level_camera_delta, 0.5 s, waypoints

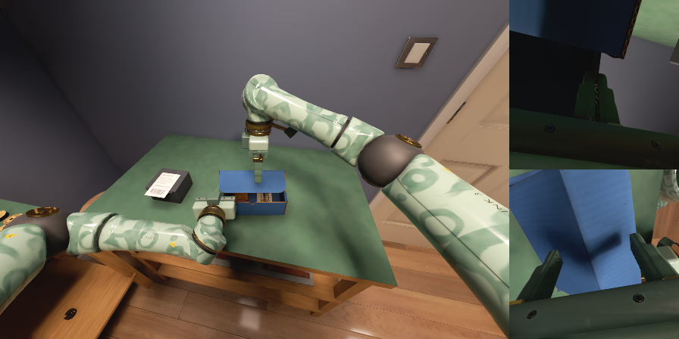R 11 349 381, 0 99 -13, -3 -13 -99, 81. L -110 426 373, 0 23 97, -100 1 -1, 2. Base. Camera 542, 0 68 74, 100 0 0

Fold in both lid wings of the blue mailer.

R502528498499496500501 L500500501501500500514 B500500500
